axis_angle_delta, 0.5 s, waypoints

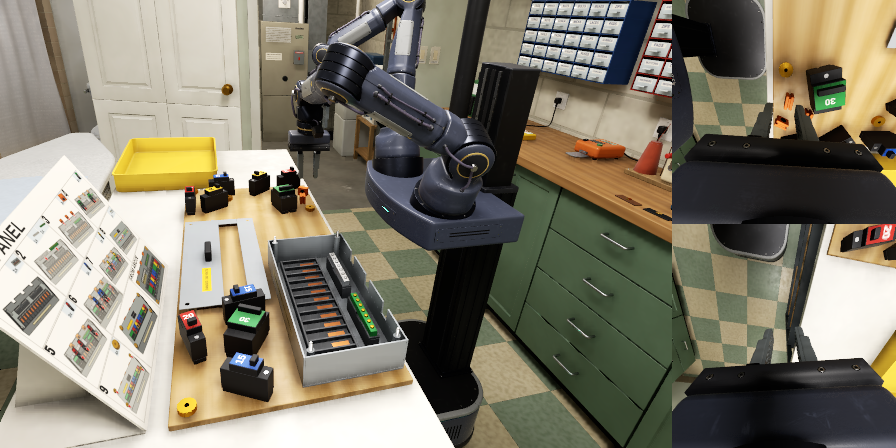R 257 -388 179, 0 1 -100, 97 24 1, 30. L 358 -105 110, 0 0 -100, 100 -4 0, 31. Base. Camera 613 1008 532, -27 -85 -45, -96 27 6

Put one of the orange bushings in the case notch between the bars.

right position: -0.2 -1.4 0.2; rotation: -0.91 0.24 0.34 0.5
left position: 0.9 -2.1 -4.2; rotation: -0.10 -0.05 -0.99 4.1
base: 0.0 0.0 0.0
